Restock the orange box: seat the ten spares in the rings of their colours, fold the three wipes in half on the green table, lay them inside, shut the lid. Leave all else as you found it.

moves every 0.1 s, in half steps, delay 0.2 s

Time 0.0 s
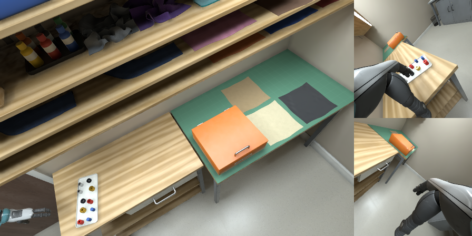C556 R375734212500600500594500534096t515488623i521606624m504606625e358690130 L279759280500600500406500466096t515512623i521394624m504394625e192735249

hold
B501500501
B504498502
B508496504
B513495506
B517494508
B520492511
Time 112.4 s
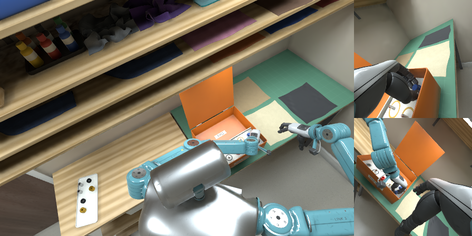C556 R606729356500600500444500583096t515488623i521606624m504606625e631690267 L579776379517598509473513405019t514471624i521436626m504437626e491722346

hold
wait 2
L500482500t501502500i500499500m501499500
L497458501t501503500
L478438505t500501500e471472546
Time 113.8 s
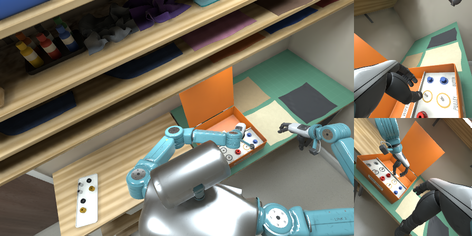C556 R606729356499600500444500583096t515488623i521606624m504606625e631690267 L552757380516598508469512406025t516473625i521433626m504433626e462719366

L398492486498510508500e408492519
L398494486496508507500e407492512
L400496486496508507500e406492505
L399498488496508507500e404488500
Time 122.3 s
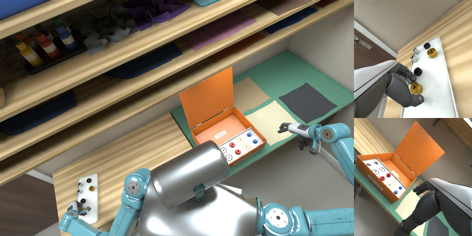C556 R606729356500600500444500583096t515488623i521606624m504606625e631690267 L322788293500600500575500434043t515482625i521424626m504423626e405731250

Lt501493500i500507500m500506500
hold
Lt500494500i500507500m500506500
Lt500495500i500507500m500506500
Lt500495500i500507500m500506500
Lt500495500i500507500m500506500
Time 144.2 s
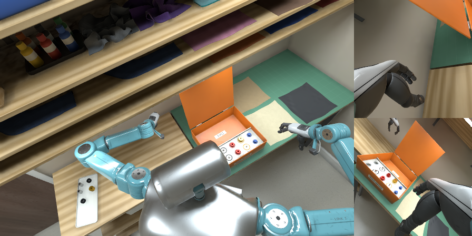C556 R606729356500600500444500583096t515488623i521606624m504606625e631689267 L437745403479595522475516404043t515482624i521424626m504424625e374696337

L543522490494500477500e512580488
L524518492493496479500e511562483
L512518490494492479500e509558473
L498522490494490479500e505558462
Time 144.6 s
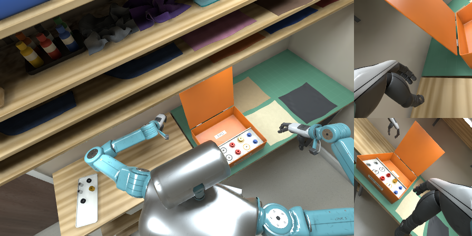C556 R606729356500600500444500583096t515488623i521606624m504606625e631689267 L446749401495598517477516404043t515482624i521424626m504424625e377712336

L485524490494486481500e504554455
L470524488492482485500e502550450
L458524486493480488500e503544444
L448526483492478489500e501538438
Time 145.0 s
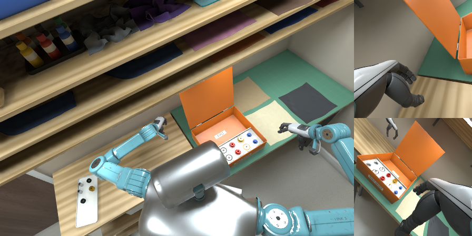C556 R606729356500600500444500583096t515488623i521606624m504606625e631689267 L445753399506599513487514402043t515482624i521424626m504424625e378720329

L437528483493476492500e500530436
L430528479492474494500e500524433
L426526475493474496500e500518433
L421524470494476499500e500510433
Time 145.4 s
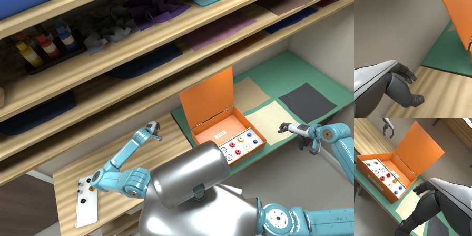C556 R606729356499600500444500583096t515488623i521606624m504606625e631689267 L432760394512599508507508401043t515482624i521424626m504424625e378730313

L417522468493476501500
L418518467494476504500
L420516463493476505500
L423512462495478506500e498490445
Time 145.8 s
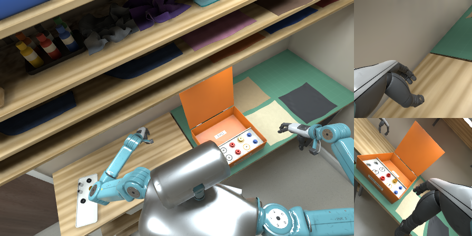C556 R606729356499600500444500583096t515488623i521606624m504606625e631689267 L417764388512599506522503403043t515482624i521424626m504424625e378731302

L427508462494480508500e495484451
L431506464494482508500e497484456
L439504466495484506500e500486460
L446500469496486507500e500486464
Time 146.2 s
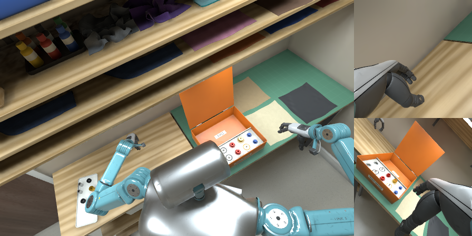C556 R606728356500600500444500583096t515488623i521606624m504606625e631689267 L399766379506600503538500408043t515482624i521424626m504424625e378729288

L453498473496488507500e499488470
L462498477497490505500e500488478
L471500481497492505500
L481498489
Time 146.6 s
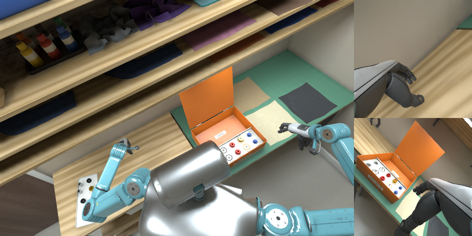C556 R606729356500600500444500583096t515488623i521606624m504606625e631689267 L389766373502600501546500411043t515482624i521424626m504424625e378726281

L490500493499498502500
hold
hold
L500500500
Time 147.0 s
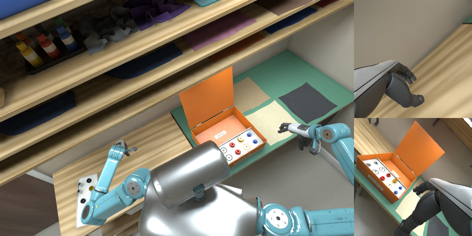C556 R606729356500600500444500583096t515488623i521606624m504606625e631689267 L386766371500600500548500412043t515482624i521424626m504424625e378726279

Le508514502
Le528542502
Le545562504
Le551566509
L500500500e556566514
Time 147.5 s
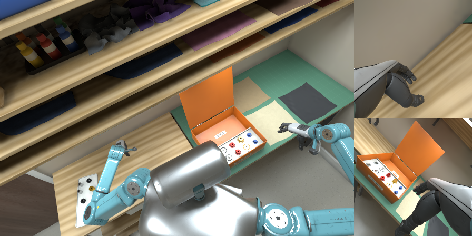C556 R606729356500600500444500583096t515488623i521606624m504606625e631689267 L386766371500600500548500412043t515482624i521424626m504424625e383733279

Le557564519
Le553552519
hold
hold
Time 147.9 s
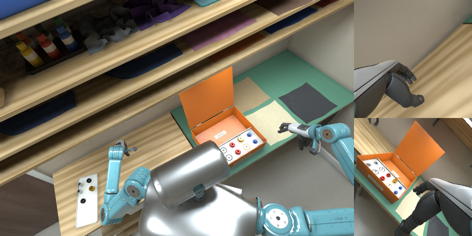C556 R606729356500600500444500583096t515488623i521606624m504606625e631689267 L386766372500600500548500412043t515482624i521424626m504424625e392743282

hold
L484502488500494500500
L464504473500488500500
L443506457500480500500
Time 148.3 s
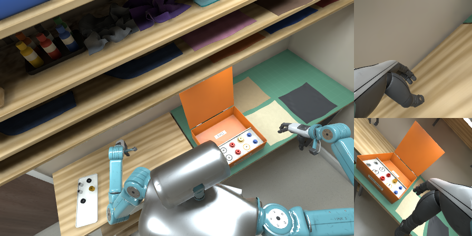C556 R606729356500600500444500583096t515488623i521606624m504606625e631689267 L385766371500600500548500412043t515482624i521424626m504424625e396746282

L429508445500474500500
L421510439500472500500
L419510438499472502500
L420512436497472501500
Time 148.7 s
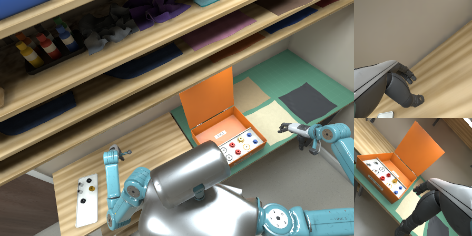C556 R606729356500600500444500583096t515488623i521606624m504606625e631689267 L375767363500600500559500419043t515482624i521424626m504424625e398746277

L422512437500474500500
L423512435500482500500
L424512436499490502500
L425512434
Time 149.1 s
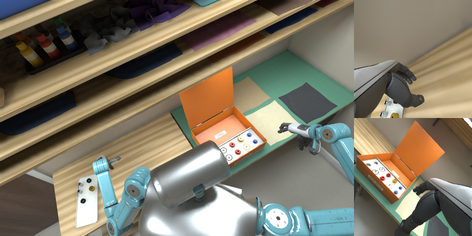C556 R606729356500600500444500583096t515488623i521606624m504606625e631689267 L356770348501600500575500434043t515482624i521424626m504424625e401744268

L425514434
L425516434500498500500
L429522436
L441530447
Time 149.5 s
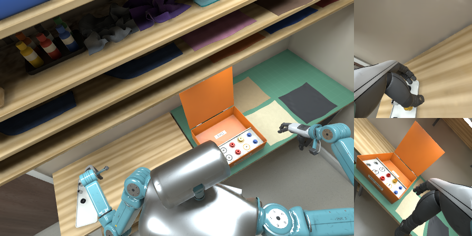C556 R606729356500600500444500583096t515488623i521606624m504606625e631689267 L342772336500600500577500436043t515482624i521424626m504424625e401741263

L455538460
L472538475
L486534487
L495526496
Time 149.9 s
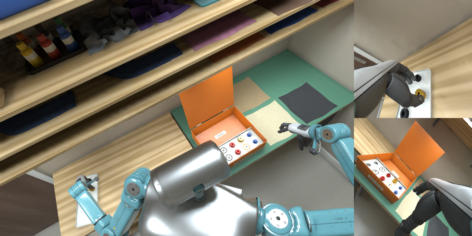C556 R606729356500600500444500583096t515488623i521606624m504606625e631689267 L329779324501600500577499437043t515482624i521424626m504424625e400738261

L498520499
L500518500
L500518500
L500518500
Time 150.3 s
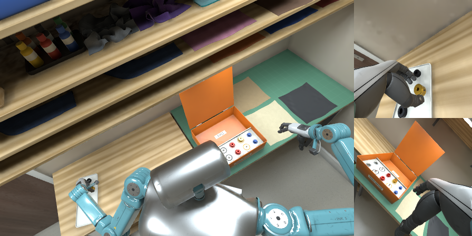C556 R606729356500600500444500583096t515488623i521606624m504606625e631689267 L328784323500600500577499437043t515482624i521424626m504424625e401739261

L500516500
L500510500
L500504500
hold
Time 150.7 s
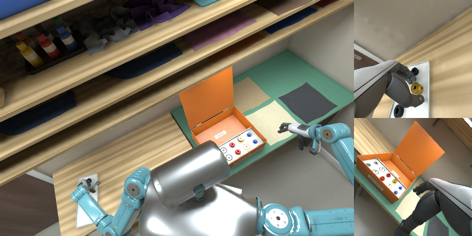C556 R606729356500600500444500583096t515488623i521606624m504606625e631689267 L328788323500600500577499437043t515482624i521424626m504424625e401740262

hold
Lt500494500i500506500m500505500
hold
Li500506500m500505500
Lt500496500i500506500m500505500
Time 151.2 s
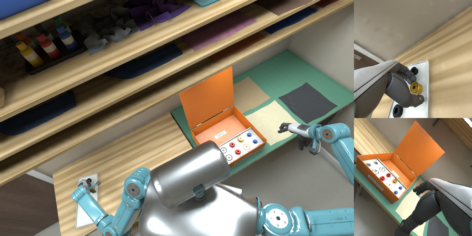C556 R606729356500600500444500583096t515488623i521606624m504606625e631689267 L328788323500600500577499437038t515480624i521427626m504426625e401740262

Lt500496500i500506500m500505500
Lt500496500i500506500m500505500
Lt500496500i500507500m500505500
Lt500501500i500501499m500505500
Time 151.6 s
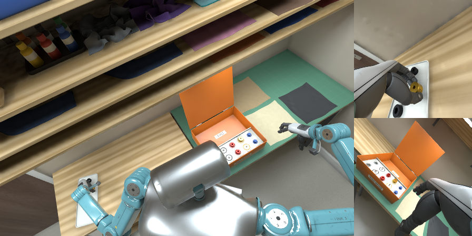C556 R606729356500600500444500583096t515488623i521606624m504606625e631689267 L328788323500600500577500437026t515475624i521434626m504433625e401740262

Lt500498500i500504499m500501500
Lt501489498i500507498m500501499
Lt502482495i499511497m500503498
Lt502480494i499512496m500505498
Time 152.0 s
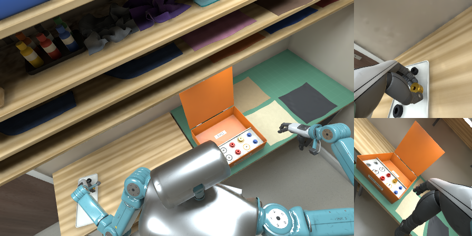C556 R606729356500600500444500583096t515488623i521606624m504606625e631689267 L328788323500600500577500437025t515476625i521436626m504436626e401740262

Li499514496m500506498
hold
Lt502481495
Li499515495
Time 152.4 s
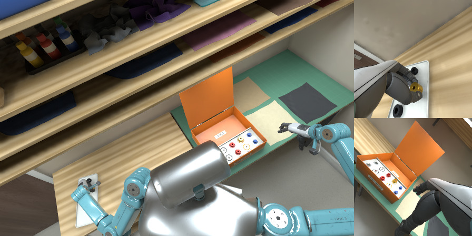C556 R606729356500600500444500583096t515488623i521606624m504606625e631689267 L328788323500600500577500437022t515473624i522437626m504436625e401740262

Lt502480494
Lm501506498
hold
L500496500
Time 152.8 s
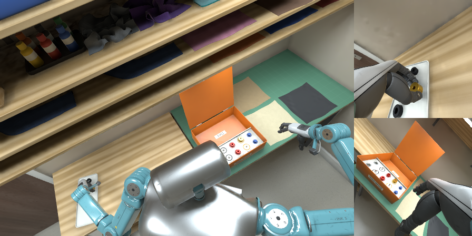C556 R606729356500600500444500583096t515488623i521606624m504606625e631689267 L328788323500600500577500437021t515473624i522437626m504436625e401740262

L500478500
L504456502
L520436514500504500500
L537428529500510500500
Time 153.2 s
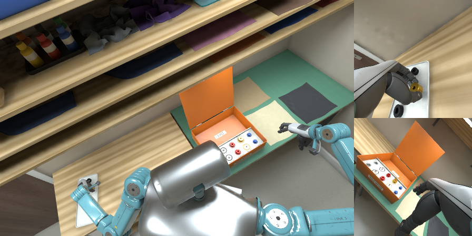C556 R606729356500600500444500583096t515488623i521606624m504606625e631689267 L328787323500600500577500437021t514473624i522437626m505436625e401740262

L556442550500514500500
L568464565500516500500
L571480577500520500500t504479494
L571488582500520500500
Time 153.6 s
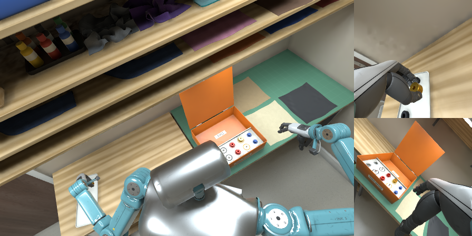C556 R606729356500600500444500583096t515488623i521606624m504606625e631689267 L337773331500600500573500431021t514473624i522437626m505436625e400737260

L572492580500520500500
L577494575501522498500
L584494566501524498500
L589494559501526498500
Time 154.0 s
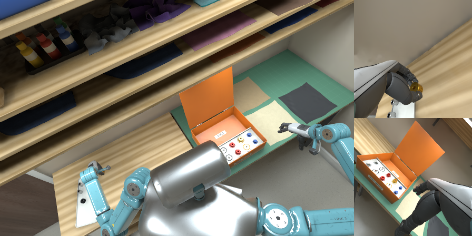C556 R606729356500600500444500583096t515488623i521606624m504606625e631689267 L352770347499600499562500421021t515473624i522437626m505436625e397740266

L593496555500528500500
L593498555500530500500
L593496555501530498500
L594496553501528498500
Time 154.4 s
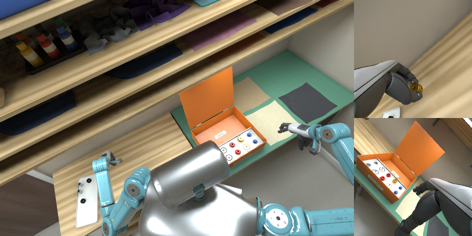C556 R606729356500600500444500583096t515488623i521606624m504606625e631689267 L368769358500600500548500412021t515473624i522437626m505436625e396741270

L594496553500528500500
L593496552500530500500
L593496550501530498500
L594494549501530498500
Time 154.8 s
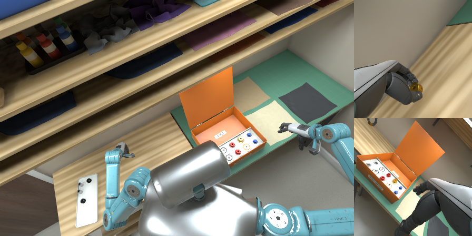C556 R606729356500600500444500583096t515488623i521606624m504606625e631689267 L391769371499600500526500403021t515473624i522437626m505436625e393744281

L597486543501532498500
L600480536501532498500
L602478528501532498500
L601474521500532500500e503506571
